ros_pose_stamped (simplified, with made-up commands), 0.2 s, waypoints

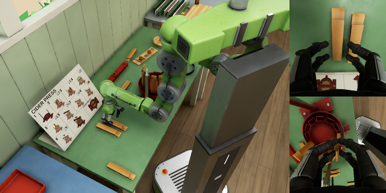R 426 -16 240, 2 -1 -100, -94 -35 -1, 0, tips 18 -5 146, 18 8 146, -18 9 147, -18 -11 147. L 364 399 55, 0 0 -100, -57 82 0, 43, tips 18 29 147, 18 -29 146, -18 -29 146, -18 29 146. Base. Camera -535 647 1228, 60 -31 -73, -46 -89 0
right_pose: {position: {x: 0.4260, y: -0.0155, z: 0.2403}, orientation: {x: -0.822, y: 0.570, z: -0.011, w: 0.001}}
right_gripper: {position: 0.0000}
right_thumb: {thumb_x: 0.0184, thumb_y: -0.0049, thumb_z: 0.1464}
right_index: {index_x: 0.0184, index_y: 0.0083, index_z: 0.1462}
right_middle: {middle_x: -0.0184, middle_y: 0.0092, middle_z: 0.1470}
right_ring: {ring_x: -0.0184, ring_y: -0.0111, ring_z: 0.1468}
left_pose: {position: {x: 0.3644, y: 0.3995, z: 0.0554}, orientation: {x: 0.296, y: -0.955, z: 0.001, w: 0.000}}
left_gripper: {position: 0.0429}
left_thumb: {thumb_x: 0.0184, thumb_y: 0.0294, thumb_z: 0.1467}
left_index: {index_x: 0.0184, index_y: -0.0295, index_z: 0.1465}
left_middle: {middle_x: -0.0184, middle_y: -0.0290, middle_z: 0.1464}
left_ring: {ring_x: -0.0184, ring_y: 0.0294, ring_z: 0.1462}
base: {forward: 0.0000, left: 0.0000, turn_left: 0.000}

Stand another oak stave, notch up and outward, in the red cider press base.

right_pose: {position: {x: 0.4256, y: -0.0152, z: 0.2378}, orientation: {x: -0.824, y: 0.566, z: -0.011, w: 0.000}}
right_thumb: {thumb_x: 0.0184, thumb_y: -0.0027, thumb_z: 0.1455}
right_index: {index_x: 0.0184, index_y: 0.0050, index_z: 0.1451}
right_middle: {middle_x: -0.0184, middle_y: 0.0017, middle_z: 0.1441}
right_ring: {ring_x: -0.0184, ring_y: -0.0048, ring_z: 0.1446}
left_pose: {position: {x: 0.3643, y: 0.3983, z: 0.0446}, orientation: {x: 0.296, y: -0.955, z: 0.001, w: 0.000}}
left_gripper: {position: 0.0425}
left_thumb: {thumb_x: 0.0184, thumb_y: 0.0287, thumb_z: 0.1467}
left_index: {index_x: 0.0184, index_y: -0.0296, index_z: 0.1464}
left_middle: {middle_x: -0.0184, middle_y: -0.0284, middle_z: 0.1463}
left_ring: {ring_x: -0.0184, ring_y: 0.0299, ring_z: 0.1462}
base: {forward: 0.0001, left: 0.0001, turn_left: 0.000}
